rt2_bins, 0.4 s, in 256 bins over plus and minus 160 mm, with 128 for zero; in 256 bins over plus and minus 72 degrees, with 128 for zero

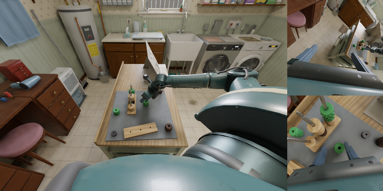R 497 -305 85, 45 16 -88, 35 -94 1, 57. L 355 413 347, 65 -41 -64, -23 -91 35, 110. Base. Head -32 44. Camera 98 -44 573, 61 -38 -70, -54 -84 0

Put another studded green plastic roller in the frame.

0 118 118 120 127 130 115 117 128 128 128 128 128 128 0 128 128 128 128 128
